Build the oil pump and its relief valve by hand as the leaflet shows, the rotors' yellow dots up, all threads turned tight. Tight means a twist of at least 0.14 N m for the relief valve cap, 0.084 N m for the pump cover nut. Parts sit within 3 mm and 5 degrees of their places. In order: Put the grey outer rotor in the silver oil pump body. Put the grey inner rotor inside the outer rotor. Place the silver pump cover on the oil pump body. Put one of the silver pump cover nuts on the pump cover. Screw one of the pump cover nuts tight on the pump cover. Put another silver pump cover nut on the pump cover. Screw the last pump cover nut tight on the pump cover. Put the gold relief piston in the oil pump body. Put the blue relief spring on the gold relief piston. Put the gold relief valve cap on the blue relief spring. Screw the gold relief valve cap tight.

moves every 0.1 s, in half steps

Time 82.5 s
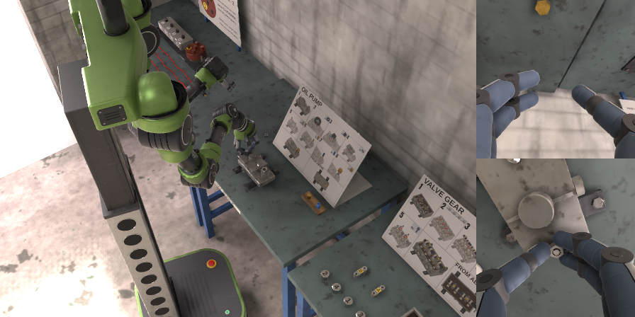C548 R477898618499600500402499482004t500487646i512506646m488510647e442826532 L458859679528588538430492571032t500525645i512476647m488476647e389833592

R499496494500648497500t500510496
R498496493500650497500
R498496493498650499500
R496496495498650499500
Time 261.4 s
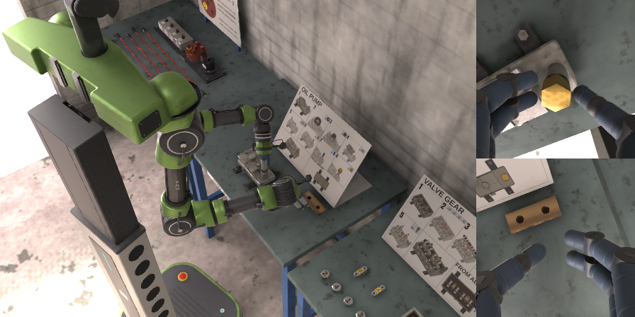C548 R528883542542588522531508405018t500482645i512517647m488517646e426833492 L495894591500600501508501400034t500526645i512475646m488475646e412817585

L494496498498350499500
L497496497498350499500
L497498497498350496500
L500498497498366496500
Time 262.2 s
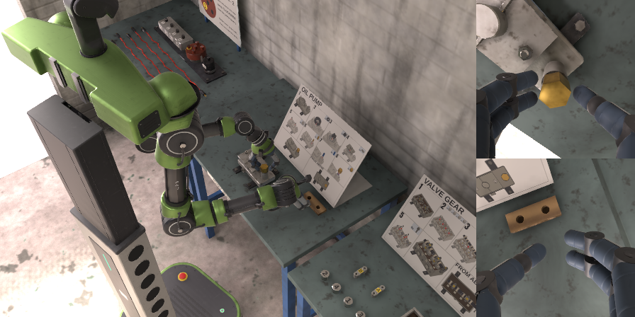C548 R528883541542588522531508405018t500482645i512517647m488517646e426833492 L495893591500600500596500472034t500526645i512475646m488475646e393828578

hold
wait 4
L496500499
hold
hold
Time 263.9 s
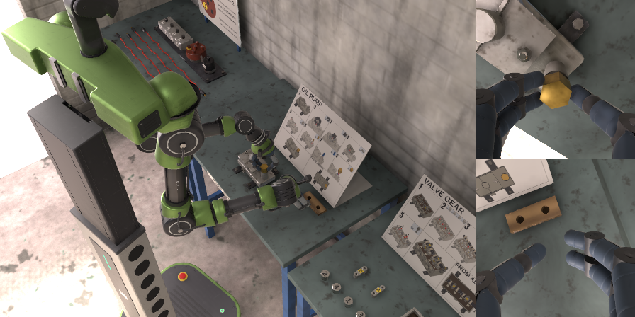C548 R528883541542588522531508405018t500482645i512517647m488517646e426833492 L494893591500600500594500466023t500521645i512481646m488482647e394828578

L497500500500624500500t500495499i500502500m500503499
L498498499498642499500t500489497i500506498m500508498
L498496499498648499500t500485495i500508497m500511496
L497496500497652500500
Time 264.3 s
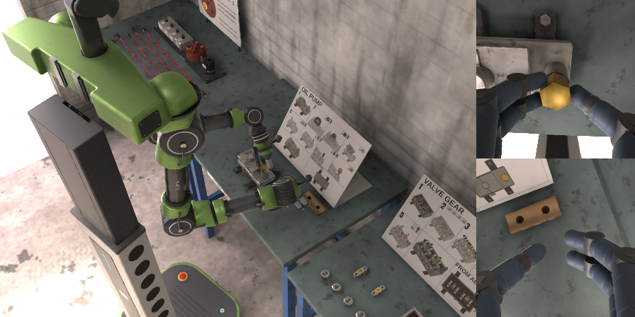C548 R528883542542588522531508405018t500482645i512517647m488517646e426833492 L494894591500600501541502409020t500520645i512484645m488483646e403823583

L496496499497652500500m500510496
L496496499498652499500m500510497
L494496500500652497500
L494496500502652494500
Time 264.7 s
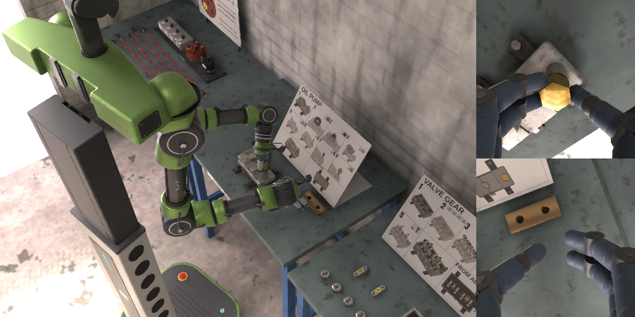C548 R528883541542588522531508405018t500482645i512517647m488517646e426833492 L494894591502600501461502408019t500520645i512484645m488483646e418813586

L494496500506652492500
L493496502509650492500
L493496502511650493500
L493496502513652498500
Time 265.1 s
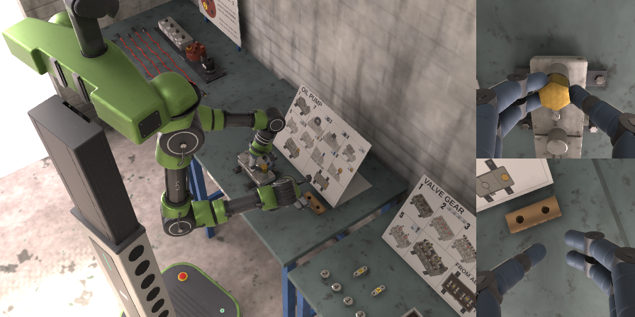C548 R528883541542588522531508405018t500482645i512517647m488517646e426833492 L494894591508600501407508464019t500520644i512484645m488483647e425807583

L496496502512652502500t500490497i500504499m500510497
L497496503511652509500t500489497i500505499m500511496
L499496502508650512500t500488496i500506498
L500496503507650514500
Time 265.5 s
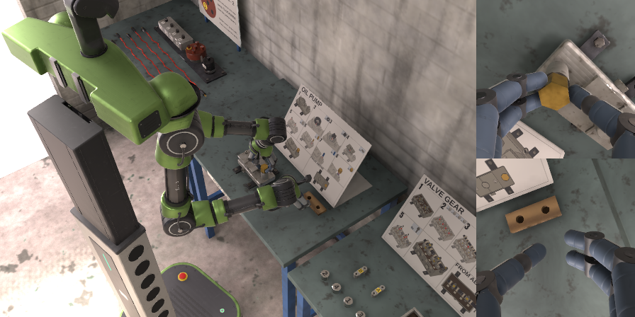C548 R528883541542588522531508405018t500482645i512517647m488517646e426833492 L494894591505600500410505544019t500520645i512484646m488482647e426807577

L500496503505652512500m500512496
L499496502505652510500
L499496502505652504500
L499496502504652501500
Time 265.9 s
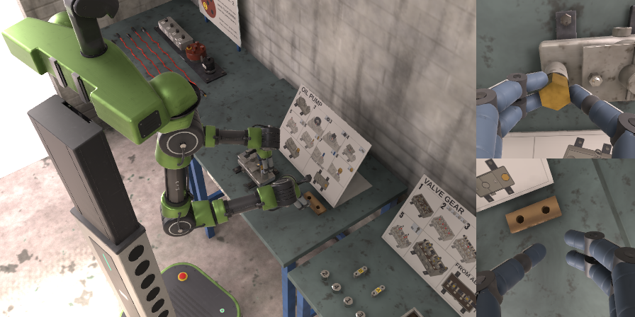C548 R528883542542588522532508405018t500482645i512517647m488517646e426833492 L494894591500600499470501595019t500520645i512484645m488483647e418815573

L499496502503652500500
L497496500503652500500t500492498i500502500m500508497
L497496500501650498500
L497496500503650497500
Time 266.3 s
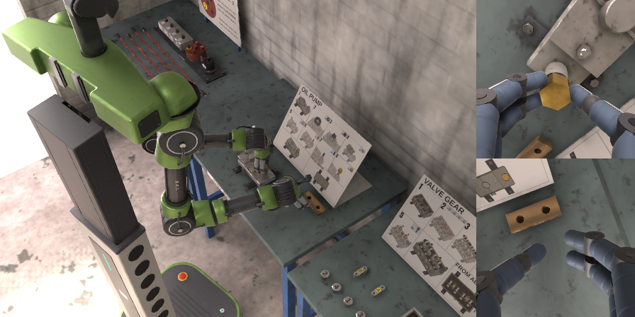C548 R528883542542588522531508405018t500482645i512517647m488517646e426833492 L494894591498600499549502587020t500521645i512484646m488483646e402824572

L497498500503644497500
L498498499501638496500t500489497i500504499m500509497
L500496500501606496500t500488495m500510496
L500496500501566496500t500487495i500505498m500511496
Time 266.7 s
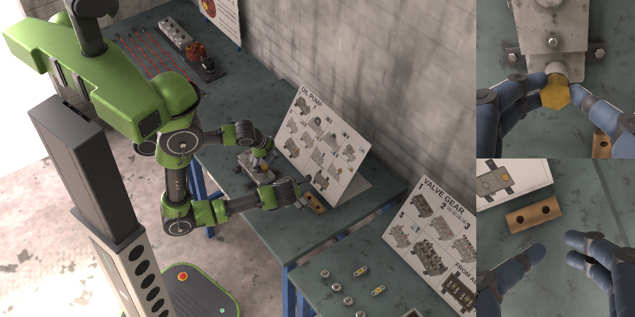C548 R528883542542588522531508405018t500482645i512517647m488517646e426833492 L494894591499600500593501536019t500520645i512484646m488483646e393828574

Li500504498
Lt500492497i500502499m500509497
hold
hold
L497496500500498500500t500493498m500508497
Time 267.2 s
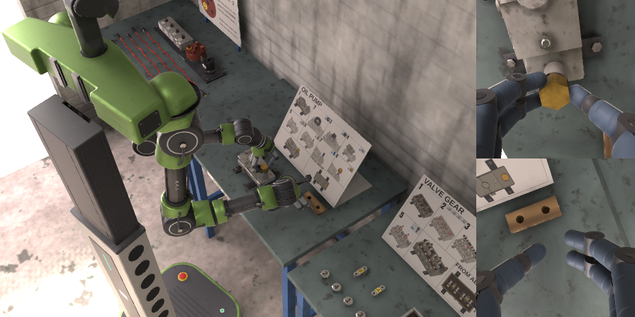C548 R528883542542588522531508405018t500482645i512517647m488517646e426833492 L494894591500600500596500528020t500520645i512483646m488482646e392829575

L497496500500488500500t500497499i500501500m500504499
L496496499500454500500t500501500i500499500m500499500
L496496499500416500500t500502500i500498500m500498500
L496498499500382500500t500503500i500497500m500498500
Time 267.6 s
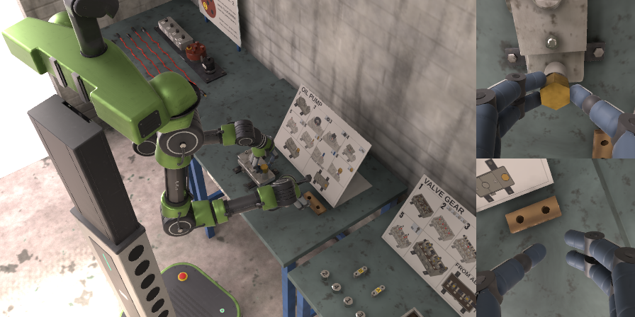C548 R528883542542588522531508405018t500482645i512517647m488517646e426833492 L494894591499600500592501540022t500521645i512483646m488481647e393828574

L497498500501362498500t500504500i500496500m500497500
L500498500501354498500t500504500i500494500m500495500
L502498501504350498500t500504500m500495500
L500496500504348498500i500496501
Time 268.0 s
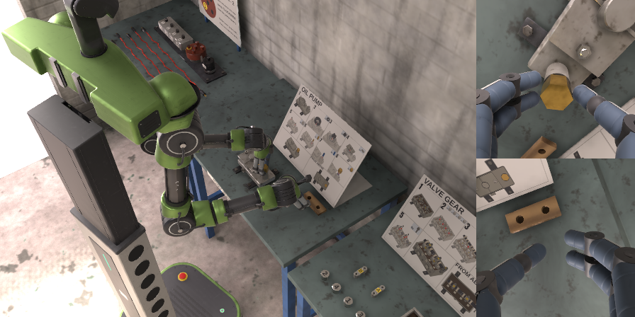C548 R528883541542588522531508405018t500482645i512517647m488517646e426833492 L494894591499600498534502594033t500527645i512477646m488476647e403824572

L499496502503348500500t500501500
L497496503501348498500t500499500
L496496502501348498500
L496494502501350496500
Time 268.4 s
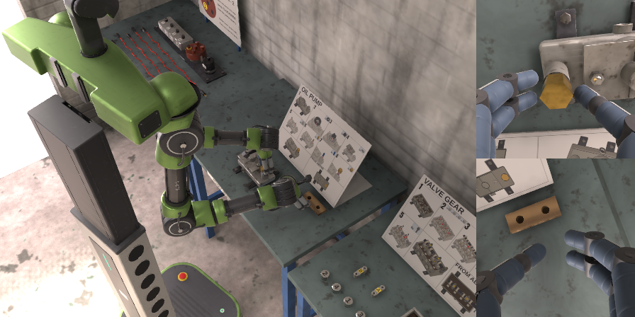C548 R528883541542588522531508405018t500482645i512517647m488517646e426833492 L494894591501600499464502593035t500527645i512475647m488475647e418814573

L493494502499350492500
L493496502496350489500
L492496501493350489500
L493496502491350492500
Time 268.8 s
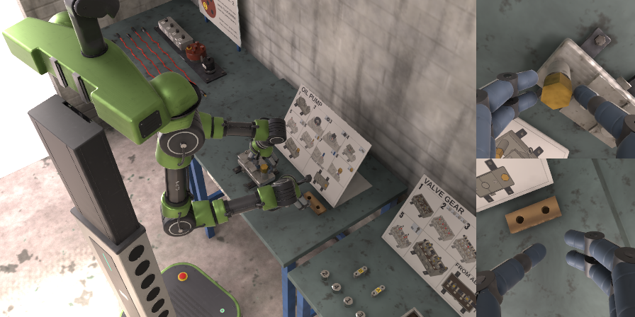C548 R528883541542588522531508405018t500482645i512517647m488517646e426833492 L494894591507600501408506538035t500527645i512475647m488475647e426808577

L494496500490350497500
L497496500489348504500
L497496500488348508500
L497498500488348511500
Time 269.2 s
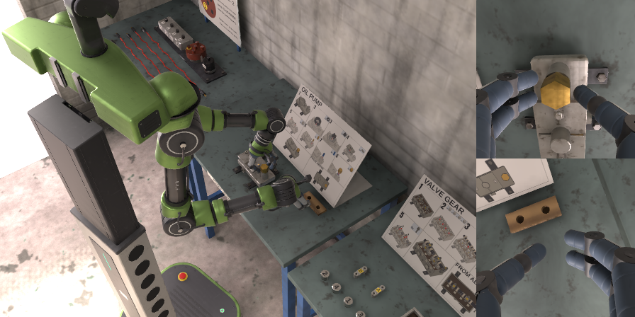C548 R528883542542588522531508405018t500482645i512517647m488517646e426833492 L494894591507600502414507450035t500527645i512475647m488475647e426807583

L497498500490350512500
L496498499492350509500
L496498499495350506500
L494498498496348502500
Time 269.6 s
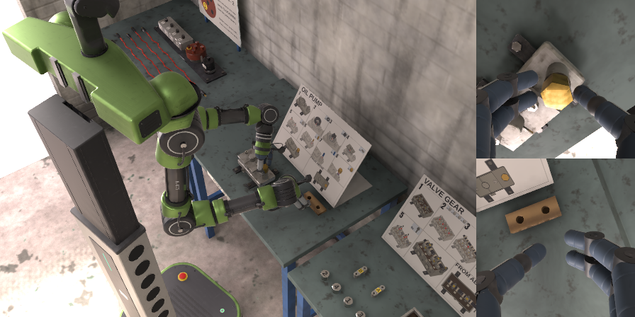C548 R528883542542588522531508405018t500482645i512517647m488517646e426833492 L495894591501600502467502406035t500527645i512475647m488474647e418813586

L494496498497348500500
L495496496496348499500
L497496497497350497500
L497498497498350499500
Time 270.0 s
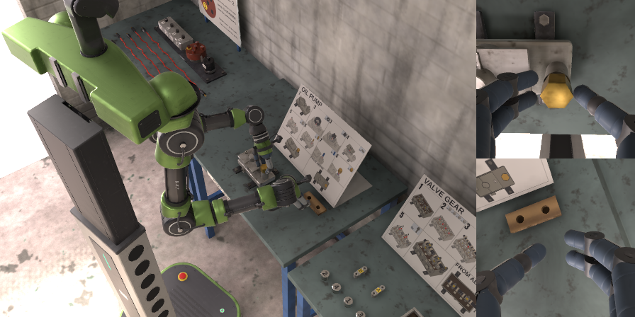C548 R528883541542588522531508405018t500482645i512517647m488517646e426833492 L494894591499600501555501417035t500527645i512475647m488474647e403823583

L497498497500352497500
L500496497498386496500
L501496496500430494500
hold
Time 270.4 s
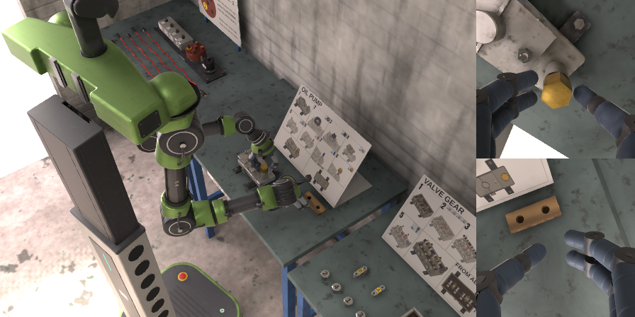C548 R528883541542588522531508405018t500482645i512517647m488517646e426833492 L494894591499600500595501468035t500527645i512475647m488474647e394828578

hold
hold
hold
L497500500500502500500t500498500i500503500m500503500
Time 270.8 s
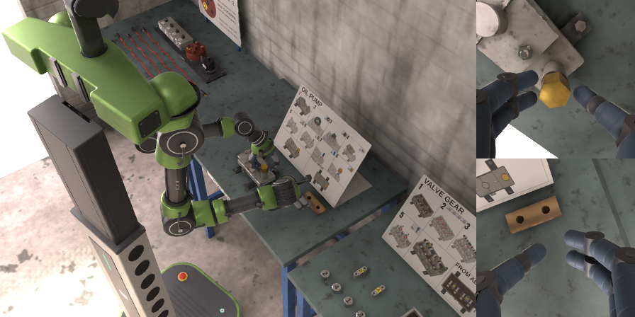C548 R528883542542588522531508405018t500482645i512517647m488517646e426833492 L495894591500600500596500473035t500527645i512475647m488475647e393828578

Lt500495500i500506500m500506500
hold
L499500502500502500500t500495500i500506500m500506500
L499498502500504500500t500495500i500506500m500506500
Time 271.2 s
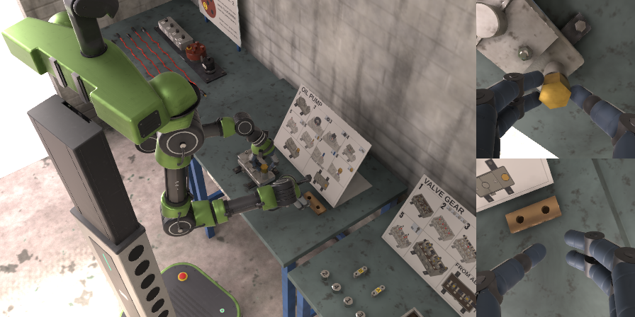C548 R528883542542588522531508405018t500482645i512517647m488517646e426833492 L494894591500600500596500472024t500522645i512481647m488481647e393828578

L497498500500512500500t500495500i500506500m500506500
L497498500500548500500t500498499i500503499m500503499
L497500500500590500500t500493497i500506497m500506497
L498500499500624500500t500488495i500509496m500509496
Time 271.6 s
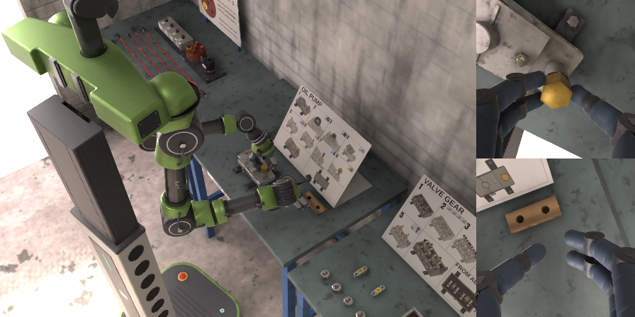C548 R528883541542588522531508405018t500482645i512517647m488517646e426833492 L494894591499600501584501447021t500521645i512483647m488483646e395827579

L498500499498642499500t500487495i500509496
L498498499497648500500t500486495i500509497
L498498499497652500500t500487496
L497496500497652500500
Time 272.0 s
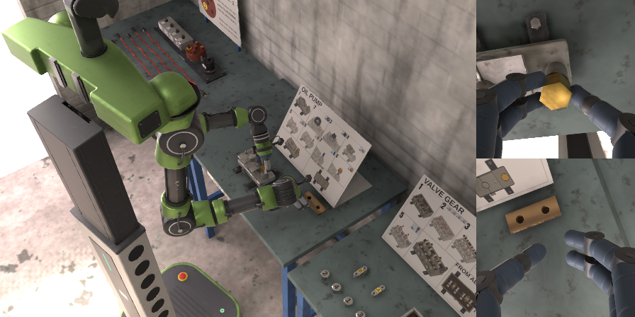C548 R528883541542588522531508405018t500482645i512517647m488517646e426833492 L494894591500600502522502402020t500520645i512483646m488483646e407821584

L497496500498652499500
L497496500500652497500
L496496499502652494500
L496496499506652492500
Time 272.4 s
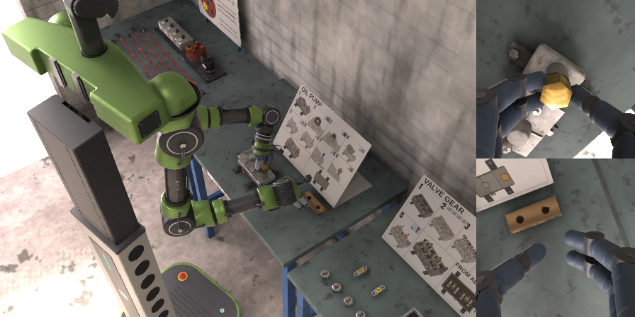C548 R528883541542588522531508405018t500482645i512517647m488517646e426833492 L494894591504600501444503417020t500520645i512483646m488484646e422810586

L494496500508652491500
L494498500511652493500
L496498502513652498500
L497498500513652503500
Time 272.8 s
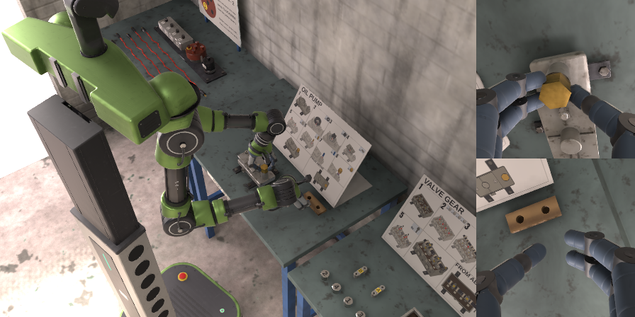C548 R528883541542588522531508405018t500482645i512517647m488517646e426833492 L494894591509600501402509484020t500520645i512482647m488484646e426807582

L499498502511652509500
L500498500508652512500
L502498501507652514500
L500498500507652511500
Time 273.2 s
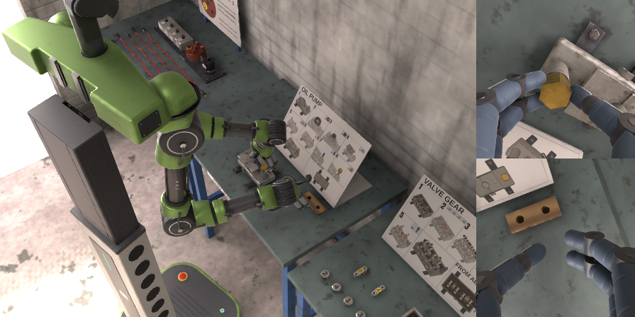C548 R528883542542588522531508405018t500482645i512517647m488517646e426833492 L494894591503600498421503561020t500520645i512482647m488484646e426807576

L500498500506652508500
L499498502505652504500
L499498502504652501500
L499498502504654498500
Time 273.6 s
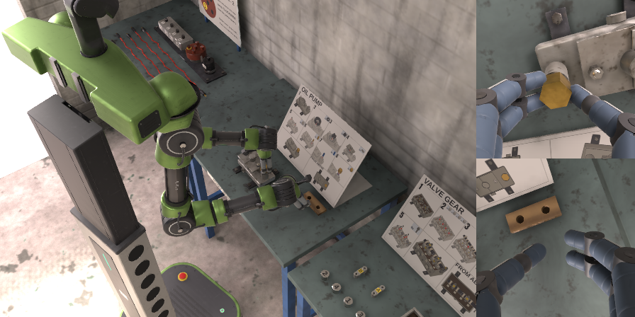C548 R528883542542588522531508405018t500482645i512517647m488517646e426833492 L494894591499600498479502598019t500520645i512482646m488484646e415817572

L497498500503654497500
L497498500503654497500
L497498500503652497500
L497498500502646494500
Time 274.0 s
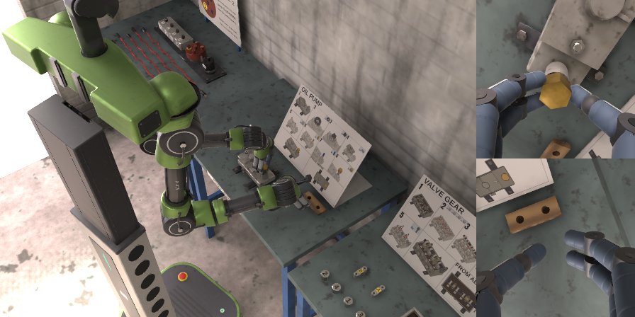C548 R528883542542588522531508405018t500482645i512517647m488517646e426833492 L494894591498600498557503582019t500520645i512482646m488484646e400826573

L497498500502638494500
L499496502501606493500
L499496502502566494500
hold
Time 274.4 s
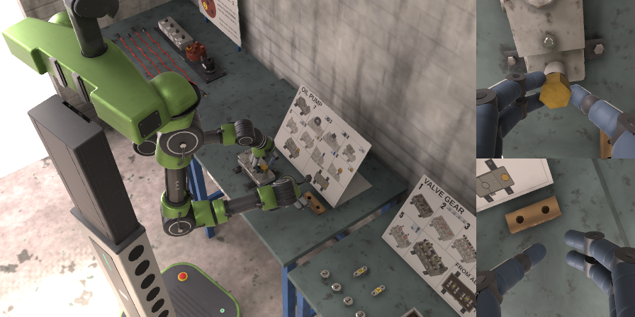C548 R528883541542588522531508405018t500482645i512517647m488517646e426833492 L494894591499600500595501531019t500520645i512482647m488484646e393828575

Li500511496m500507498
hold
hold
L499496502498498499500t500489496i500510497m500506498
L499496502498488499500t500495498i500505498m500503499
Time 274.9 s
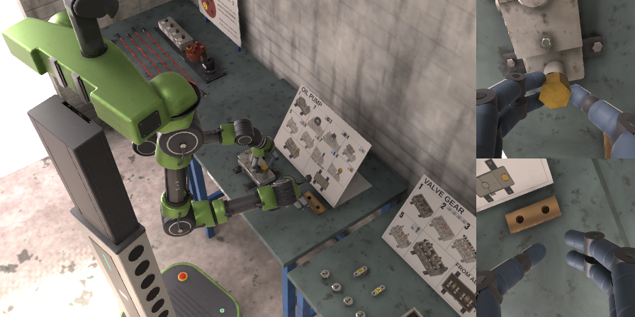C548 R528883541542588522531508405018t500482645i512517647m488517646e426833492 L494894591500600500596500528019t500520645i512482647m488483646e392829575

L497496500500454500500t500501500i500499500m500499500
L497496500500416500500t500502500i500498500m500499500
L497498500500384500500t500503500i500497500m500497500
L497498500501364498500t500503500i500496500m500496500
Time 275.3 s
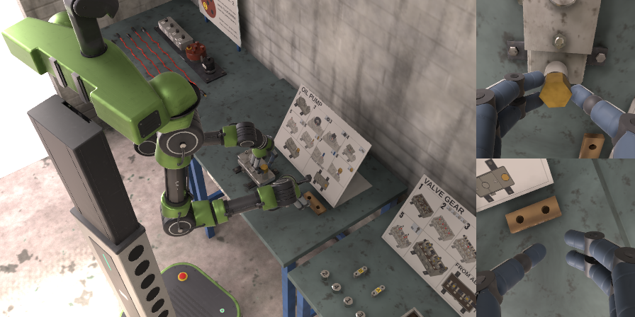C548 R528883542542588522531508405018t500482645i512517647m488517646e426833492 L494894591499600499581502559025t500523645i512480647m488482646e395828574

L499498502503356500500t500504500i500494500m500493500
L499496502504352498500t500504500
L500496500504350498500t500502500
L499496502504350498500
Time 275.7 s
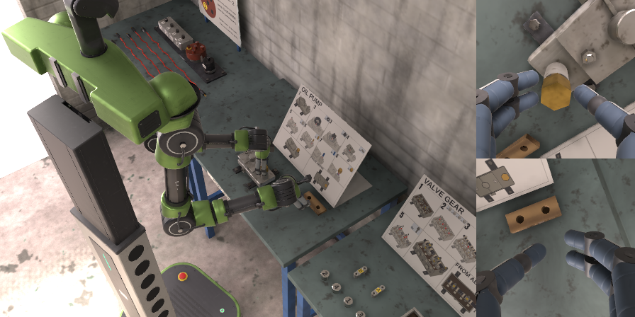C548 R528883542542588522531508405018t500482645i512517647m488517646e426833492 L494894591500600499516501599035t500527645i512475647m488475646e407822572

L499496502501350498500
L497496500501350498500
L496496502500350494500
L493494502499350492500
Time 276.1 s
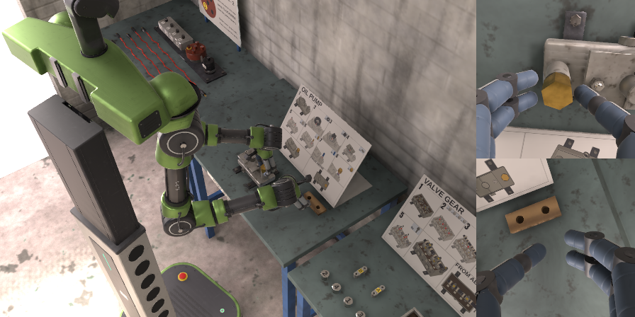C548 R528883541542588522531508405018t500482645i512517647m488517646e426833492 L495894591502600499439502579035t500527645i512474647m488475646e421812573

L492496503496352489500
L492496501493352489500
L493496502492352491500
L494496500488354495500
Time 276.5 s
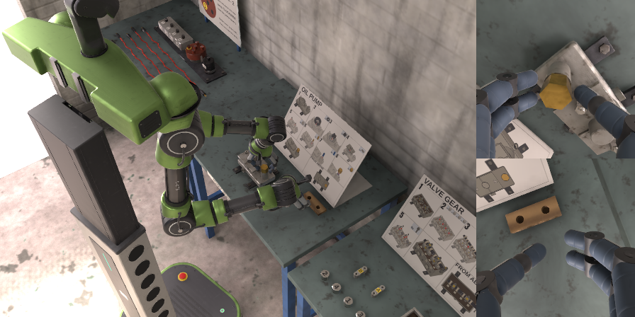C548 R528883542542588522531508405018t500482645i512517647m488517646e426833492 L494894591509600501401509511035t500527645i512474647m488475646e426808578

L496496502490386499500
hold
hold
hold
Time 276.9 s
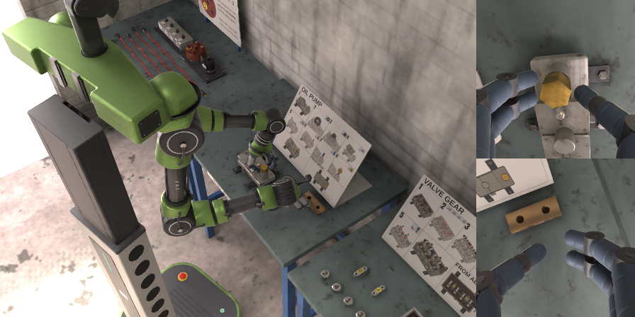C548 R528883542542588522531508405018t500482645i512517647m488517646e426833492 L494894591508600502407508463035t500527645i512474647m488475646e425807582

L497498497498496499500
hold
hold
hold
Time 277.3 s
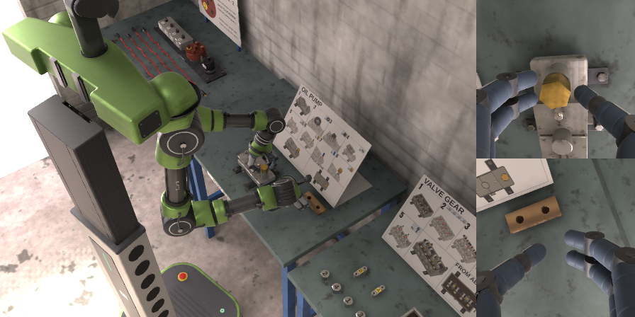C548 R528883541542588522531508405018t500482645i512517647m488517646e426833492 L494894591509600501408509462035t500527645i512474647m488475646e425808582

L496498499t500498500i500503500m500502500
L494500498501502498500t500495500i500505500m500504500
L494500495501504498500i500505500m500504500
Lt500495500i500505500m500504500
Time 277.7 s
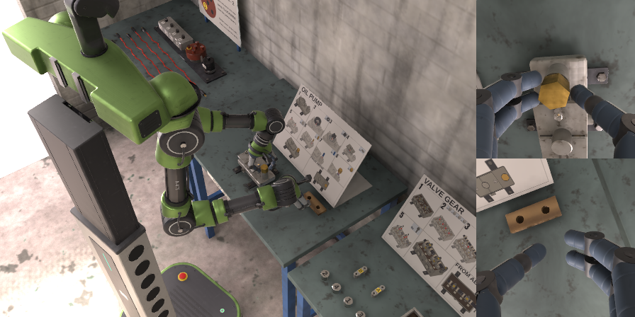C548 R528883542542588522531508405018t500482645i512517647m488517646e426833492 L494894590509600501408509463027t500523645i512479647m488478646e424808582

L494498498500504500500t500495500i500505500m500504500
L496498499500510500500t500495500i500505500m500499500
L497498500504546501500t500495500i500501500m500499500
L497500500507588501500t500498499i500503499m500503499
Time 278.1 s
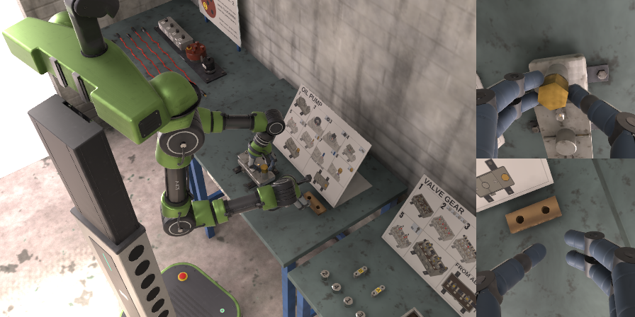C548 R528883542542588522531508405018t500482645i512517647m488517646e426833492 L494894590509600501404509475023t500519646i512480647m488477647e424808582

L497498500510620503500t500494497i500507497m500508498
L499498502511636509500t500490495i500510496m500510497
L499498502510642513500t500488495i500509497m500509497
L500496503508644515500i500506498
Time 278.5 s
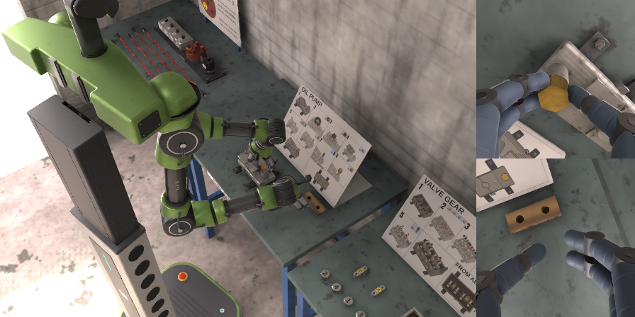C548 R528883541542588522531508405018t500482645i512517647m488517646e426833492 L494894590506600500411505544018t500519645i512486645m488481646e425808577

L502496501505646512500t500488496m500508498
L500496500505646510500
L500496500503646505500
L503494500503646503500i500504499m500507498
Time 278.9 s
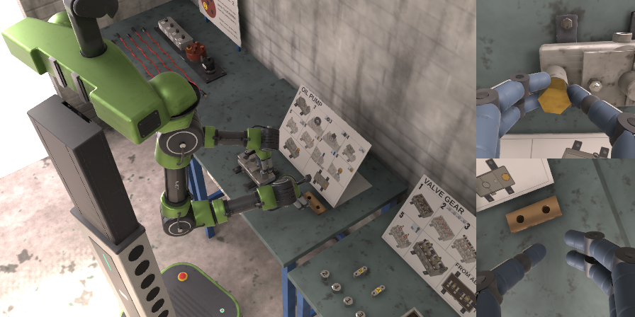C548 R528883542542588522532508405018t500482645i512517647m488517646e426833492 L493895591500600499467501594018t500519645i512486645m488481646e417815572

L504494501503648500500
L506494500501648498500
L508494497501650496500
L514494493500648494500i500503499m500509497
